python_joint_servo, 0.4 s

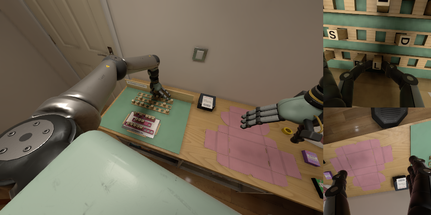R joints 143 41 -124 123 -73 34 76, 436 -212 376, 0 0 -100, 0 100 0, 126, tips 0 -75 145, 23 74 147, 0 74 147, -23 74 147. L joints 82 32 -109 45 -66 16 25, 656 361 52, 1 -9 -100, -14 99 -9, 15, tips 0 17 145, 23 -102 129, 0 -16 147, -23 -102 129. Torso joints 795. Base. Head 28 53. Camera 121 35 714, 53 28 -80, 47 -88 0
right.servo_j([2.502, 0.712, -2.159, 2.146, -1.272, 0.601, 1.319])
right.gripper.move(0.126)
right.move_thumb(0.000, -0.075, 0.145)
right.move_index(0.023, 0.074, 0.147)
right.move_middle(0.000, 0.074, 0.147)
right.move_ring(-0.023, 0.074, 0.147)
left.servo_j([1.435, 0.556, -1.905, 0.790, -1.152, 0.272, 0.440])
left.gripper.move(0.015)
left.move_thumb(0.000, 0.017, 0.145)
left.move_index(0.023, -0.102, 0.129)
left.move_middle(0.000, -0.016, 0.147)
left.move_ring(-0.023, -0.102, 0.129)
torso.move(0.795)
base.move(0.000, 0.000, 0.000)
head.move(0.488, 0.919)

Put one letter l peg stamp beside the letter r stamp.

right.servo_j([2.503, 0.713, -2.159, 2.146, -1.273, 0.602, 1.319])
left.servo_j([1.481, 0.575, -1.948, 0.845, -1.148, 0.294, 0.477])
left.gripper.move(0.000)
left.move_thumb(0.000, 0.008, 0.142)
left.move_index(0.023, -0.094, 0.137)
left.move_middle(0.000, -0.002, 0.141)
left.move_ring(-0.023, -0.093, 0.137)
